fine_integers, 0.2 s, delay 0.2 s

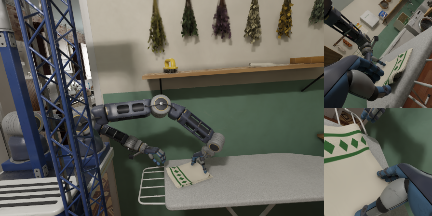R 304 -678 906, 2 2 -100, 84 54 3, 81, tips 12 -10 103, 17 85 105, 3 90 105, -10 90 102. L 339 -469 930, -25 -53 -81, 36 72 -59, 23, tips 12 -22 104, 18 -57 105, 3 -57 105, -10 -57 102. Camera -562 -507 1470, 97 1 -24, -1 -100 -7
30368,-67792,90553,15014,27470,463,8060,1227,-1035,10311,1735,8544,10539,291,8958,10532,-1049,8981,10200,33896,-46901,93014,-6479,-27921,9112,2260,1240,-2165,10444,1767,-5684,10548,320,-5685,10523,-1032,-5688,10224

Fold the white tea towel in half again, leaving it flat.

30581,-68201,90473,15016,27463,459,8060,1326,-1042,10309,1754,8966,10379,302,8909,10524,-1045,9000,10194,33911,-46899,93009,-6481,-27921,9116,2239,1251,-2174,10444,1769,-5665,10544,317,-5678,10526,-1052,-5716,10170
